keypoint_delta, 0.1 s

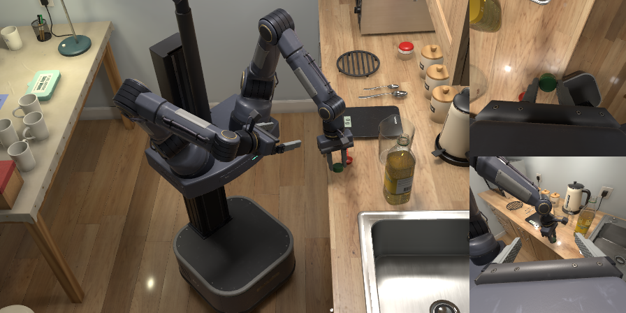R 13 1157 1242, 71 42 56, 63 -4 -77, 110. L 191 1417 1350, 7 98 -19, -98 4 -19, 36. Camera 1479, -8 70 71, 99 11 0

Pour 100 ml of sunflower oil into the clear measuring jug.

R520510498505499499501499495 L476493558519492472506492475
